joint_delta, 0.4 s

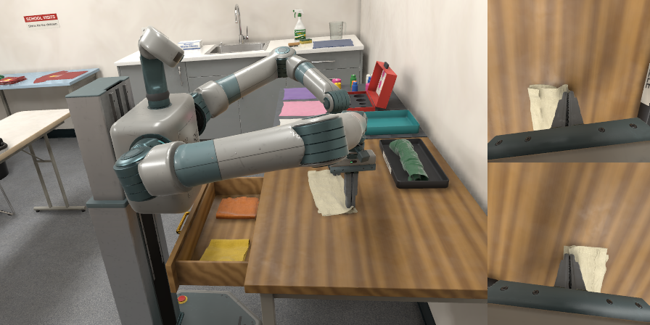R joints 103 9 -107 91 -77 75 -19, 591 38 837, 0 0 -100, -99 -13 0, 2. L joints 109 46 -116 112 98 -74 -17, 564 258 836, 0 0 -100, 98 19 0, 3. Torso joints 574. Base. Camera 471 -1057 1497, -16 89 -42, 99 14 -9

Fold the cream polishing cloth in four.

R515503511505513514501499 L516504511503517482498498 B500500500
